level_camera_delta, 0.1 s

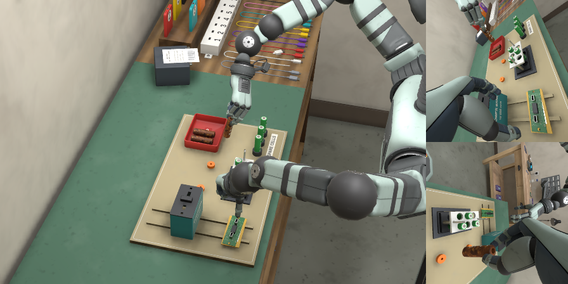R 73 1198 1444, -42 91 -7, 23 4 -97, 6, tips 13 26 104, 13 52 105, 5 37 53, -8 36 48. L 71 1238 1178, 0 100 0, 37 0 -93, 60, tips 12 -3 105, 20 -75 105, 5 -76 105, -9 -34 55. Base. Camera 2236, 1 66 75, 100 -2 0

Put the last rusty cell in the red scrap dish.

R481500549499517510494t502513496i501488496m500500500r500500500 L500500500500500500501t500500500i500500500m500500500r500500500 B500500500
